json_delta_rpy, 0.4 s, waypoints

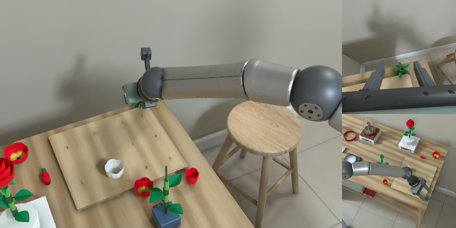R 443 -724 52, -6 -69 -72, -99 12 -4, 60. Base. Camera 764 122 849, -32 -64 -69, -90 44 1

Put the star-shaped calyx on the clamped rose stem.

{"arm": {"position": {"x": -1.3, "y": -9.7, "z": -33.7}, "rotation": {"roll": 0.0, "pitch": 0.0, "yaw": -1.5}}}
